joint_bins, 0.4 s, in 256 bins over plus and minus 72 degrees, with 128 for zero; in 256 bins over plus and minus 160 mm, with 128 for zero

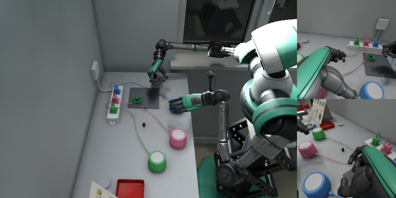R joints 53 50 -37 79 111 -80 -17, 509 -203 984, -43 49 -76, 72 70 4, 22, tips 16 21 107, 17 72 107, 7 43 74, -10 40 66, -21 39 60. L joints 33 18 -53 141 -6 -99 96, 397 -37 1032, 35 -58 -74, -90 -43 -9, 96, tips 16 12 123, 21 -106 124, 4 -106 125, -12 -106 122, -28 -104 102. Torso joints 272. Base. Camera 456 886 1962, 8 -70 -71, -99 -10 -1

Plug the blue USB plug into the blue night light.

done
